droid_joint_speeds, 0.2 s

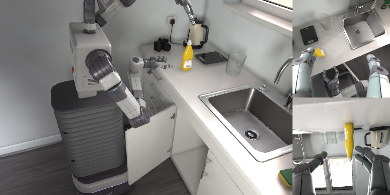R joints 34 18 -72 118 -47 -83 -18, 536 0 1017, 99 0 -15, 0 100 2, 69, tips 0 -44 145, 12 42 147, -12 42 146. L joints 135 -1 -89 49 -76 88 -62, 596 -132 1351, 47 -20 -86, -42 -91 -2, 126, tips 0 75 145, 12 -74 147, -12 -74 147. Torso joints 238. Camera -73 -1208 1736, 28 75 -60, 94 -35 1

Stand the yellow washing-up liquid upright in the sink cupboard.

[0.33, -0.71, 0.11, -0.51, 0.20, -0.35, -0.30, 0.35, 0.000, -0.005, 0.000, 0.000, 0.005, 0.000, 0.000, 0.005, 0.000, 0.00, 0.00, 0.00, 0.00, 0.00, 0.00, 0.00, 0.00, 0.000, 0.000, 0.000, 0.000, 0.000, 0.000, 0.000, 0.000, 0.000, 0.000]
